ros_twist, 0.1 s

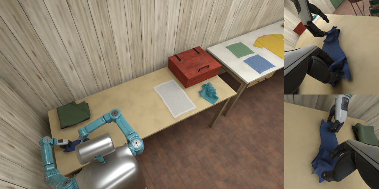R 454 67 869, -27 -15 -95, 82 48 -31, 50, tips 15 14 124, 21 79 125, 4 80 125. L 551 223 817, 0 0 -100, 14 99 0, 19, tips 15 -27 125, 21 -62 125, 4 -61 125. Base. Camera -343 -51 2299, 53 -32 -78, -55 -83 -4

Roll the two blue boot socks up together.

right_twist: {linear: {x: 0.000, y: 0.000, z: 0.000}, angular: {x: 0.00, y: 0.00, z: 0.00}}
right_gripper: {position: 0.050}
right_thumb: {thumb_x: 0.000, thumb_y: 0.000, thumb_z: 0.000}
right_index: {index_x: 0.000, index_y: 0.000, index_z: 0.000}
right_middle: {middle_x: 0.000, middle_y: 0.000, middle_z: 0.000}
left_twist: {linear: {x: -0.010, y: -0.011, z: 0.008}, angular: {x: 0.00, y: 0.00, z: 0.00}}
left_gripper: {position: 0.012}
left_thumb: {thumb_x: 0.000, thumb_y: -0.015, thumb_z: 0.000}
left_index: {index_x: 0.000, index_y: 0.000, index_z: 0.000}
left_middle: {middle_x: 0.000, middle_y: 0.018, middle_z: 0.002}
cmd_vel: {linear: {x: 0.000, y: 0.000}, angular: {z: 0.00}}
